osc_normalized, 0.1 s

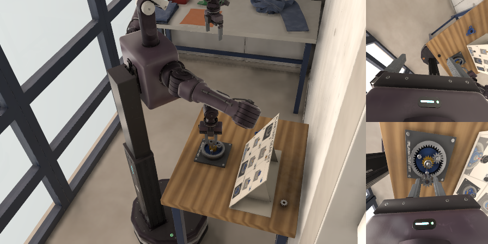R 215 -219 130, 0 0 -100, 80 -59 0, 32. L 486 162 480, 0 0 -100, 0 -100 0, 110. Base. Camera -434 -1274 1428, 31 66 -68, 87 -49 -7

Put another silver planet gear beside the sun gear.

[0.001, -0.004, -0.043, 0.000, 0.000, 0.000, 0.61, 0.000, 0.000, 0.000, 0.000, 0.000, 0.000, -1.00, 0.000, 0.000, 0.000]
